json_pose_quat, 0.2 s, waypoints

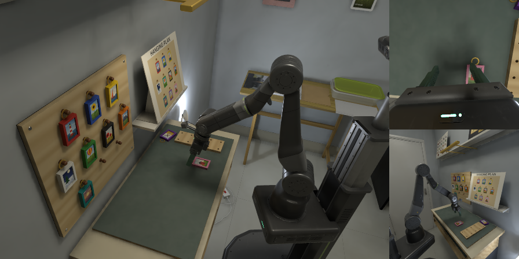R 464 -205 100, 30 -2 -95, -27 -96 -6, 77. Base. Camera 574 741 953, -10 -80 -59, -100 8 6
{"arm": {"position": [0.464, -0.205, 0.100], "rotation": [0.011, -0.978, 0.142, -0.152], "gripper": 0.077}, "base": [0.000, 0.000, 0.000]}

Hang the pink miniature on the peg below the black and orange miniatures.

{"arm": {"position": [0.438, -0.233, 0.082], "rotation": [0.005, -0.982, 0.173, -0.078]}}
